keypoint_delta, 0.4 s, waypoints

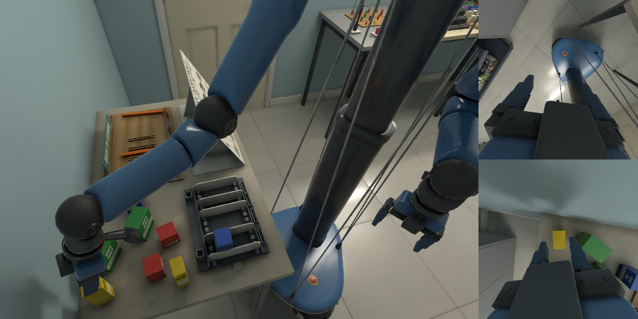R -321 624 181, -27 94 -18, -60 -2 80, 43. L 416 609 295, 0 100 0, -76 0 65, 94. Base. Camera 762, 2 76 66, 100 -3 0

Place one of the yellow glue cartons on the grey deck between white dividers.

R495514497493498501502500496 L500500500 B500500500
